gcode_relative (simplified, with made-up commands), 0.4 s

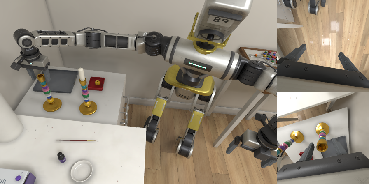R 367 -658 205, 0 0 -100, 29 -96 0, 60. L 373 265 218, 0 0 -100, 0 100 0, 110. Base. Camera 789 -37 819, -65 -21 -73, -38 92 8

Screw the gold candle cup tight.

T1 G91 G1 X-4.0 Y6.4 Z39.6 A-1.8 B-0.9 C0.0 S60.3
